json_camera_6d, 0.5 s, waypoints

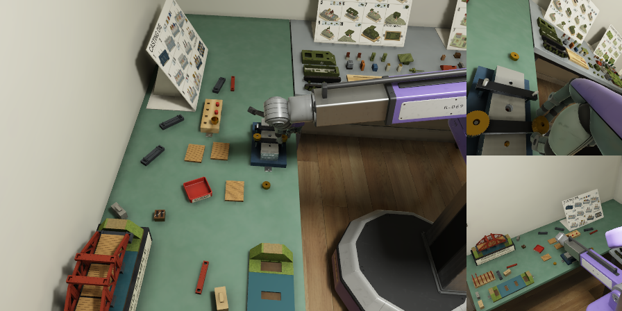R 168 -62 1254, -2 67 75, 58 -60 55, 23, tips 14 28 121, 23 67 123, 6 66 123, -8 28 65, -17 31 57. Base. Camera 975, 2 -66 -75
{"arm": {"position": [0.168, -0.062, 1.254], "rotation": [-0.817, -0.439, 0.374, 0.576, -0.604, 0.551], "gripper": 0.023, "thumb": [0.014, 0.028, 0.121], "index": [0.023, 0.067, 0.123], "middle": [0.006, 0.066, 0.123], "ring": [-0.008, 0.028, 0.065], "little": [-0.017, 0.031, 0.057]}, "base": [0.000, 0.000, 0.000]}

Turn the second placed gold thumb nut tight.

{"arm": {"position": [0.169, -0.061, 1.254], "rotation": [-0.847, 0.386, -0.365, -0.531, -0.638, 0.557], "gripper": 0.030, "thumb": [0.015, 0.025, 0.122], "index": [0.023, 0.070, 0.123], "middle": [0.006, 0.071, 0.123], "ring": [-0.009, 0.030, 0.075], "little": [-0.017, 0.032, 0.068]}, "base": [0.000, 0.000, 0.000]}
